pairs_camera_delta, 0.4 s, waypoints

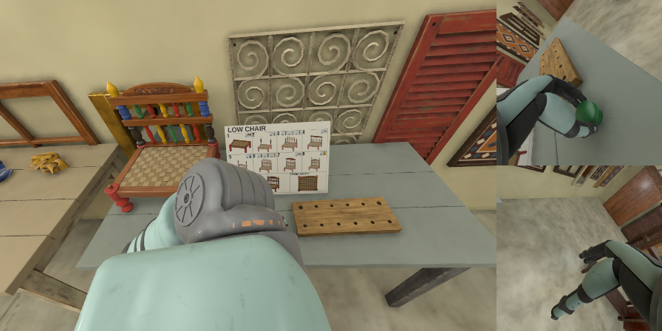R 554 347 32, 6 72 69, 99 -15 7, 81, tips 13 -10 103, 18 89 104, 3 90 105. L 94 235 730, 8 72 69, -99 11 -1, 35, tips 12 -14 105, 20 -62 106, 5 -62 105. Base. Head 81 43. Camera 710, -7 -72 -69

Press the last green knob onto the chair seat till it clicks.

R: position x=+0 y=+0 z=+0 | L: position x=+0 y=-5 z=-4 rotation rx=-0.1 ry=-0.4 rz=-0.3 grip=-17 thumb thumb_x=+1 thumb_y=-18 thumb_z=-3 index index_x=-1 index_y=+8 index_z=-1 middle middle_x=+0 middle_y=+7 middle_z=-2 | base forward=+0 left=+0 turn_left=+0.0
